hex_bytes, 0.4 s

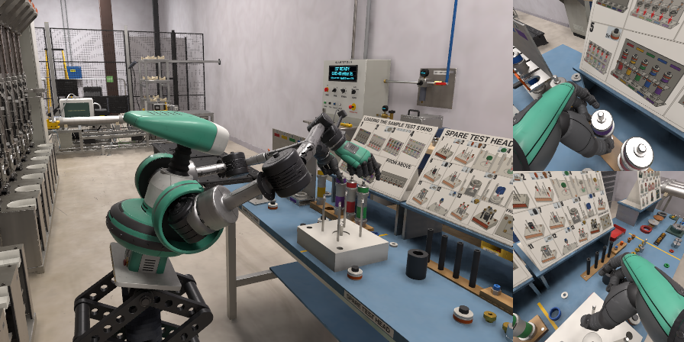R 349 327 1234, 34 86 38, 75 0 -67, 51, tips 15 1 125, 15 92 125, 6 43 74, -10 40 66, -21 39 59. L 342 425 1553, 50 86 -7, -11 -2 -99, 38, tips 15 -10 124, 15 -83 126, 6 -44 74, -10 -40 66, -22 -39 60. Base. Camera 1407, 0 25 97, 100 0 0

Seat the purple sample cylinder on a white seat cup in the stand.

800800800800800800768800800800800800800800800800800800800800800800800800800800800800B698027C0800800852800800800800800800800800800800800800800
